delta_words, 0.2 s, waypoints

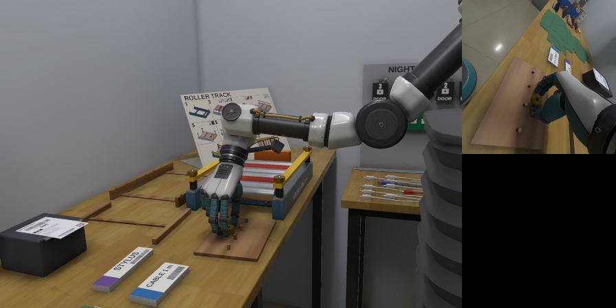R -20 356 836, 0 100 0, -46 0 -89, 36, tips 15 21 124, 24 72 125, 6 72 125, -10 40 66, -22 40 59. Base. Camera 380, -1 22 97, 100 4 0

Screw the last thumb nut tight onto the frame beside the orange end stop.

R right 0 close 22t500511500i500489500m500488500r500500500l501500500 B500500500
